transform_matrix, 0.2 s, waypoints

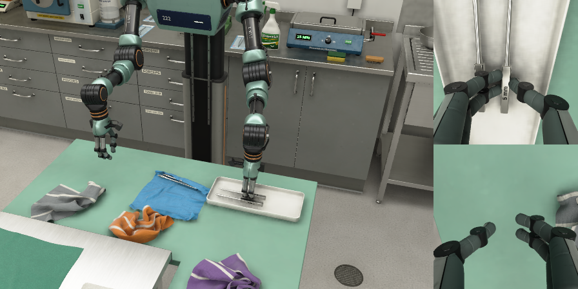R 595 -111 937, 0 12 -99, 100 1 0, 27, tips 0 -23 145, 12 21 147, -12 21 146. L 567 418 871, 0 0 -100, -100 -1 0, 7, tips 0 12 145, 12 -12 146, -12 -12 146. Base. Camera 1785 699 1884, -79 -27 -55, -32 95 1
right matrix: -0.006 1.000 0.002 0.595 0.992 0.006 0.123 -0.111 0.123 0.002 -0.992 0.937; gripper: 0.027; thumb: 0.000 -0.023 0.145; index: 0.012 0.021 0.147; middle: -0.012 0.021 0.146
left matrix: 0.010 -1.000 0.003 0.567 -1.000 -0.010 -0.001 0.418 0.001 -0.003 -1.000 0.871; gripper: 0.007; thumb: 0.000 0.012 0.145; index: 0.012 -0.012 0.146; middle: -0.012 -0.012 0.146
base: 0.000 0.000 0.000

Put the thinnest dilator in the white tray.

right matrix: -0.006 1.000 0.001 0.595 0.992 0.006 0.124 -0.111 0.124 0.002 -0.992 0.937; index: 0.012 0.022 0.147; middle: -0.012 0.022 0.146
left matrix: 0.010 -1.000 0.003 0.567 -1.000 -0.010 0.000 0.418 0.000 -0.003 -1.000 0.871; gripper: 0.000; thumb: 0.000 0.009 0.143; index: 0.012 -0.009 0.145; middle: -0.012 -0.009 0.145
